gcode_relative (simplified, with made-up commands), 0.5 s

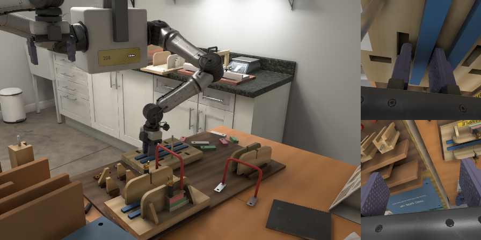R 466 -398 519, 0 0 -100, 0 100 0, 94. L 352 -10 62, 1 -11 -99, 100 8 0, 26. Base. Camera 1436 -668 698, -74 56 -36, 60 80 3

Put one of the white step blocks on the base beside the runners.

T2 G91 G1 X-0.2 Y2.4 Z79.7 A0.0 B-0.2 C-0.2 S25.7
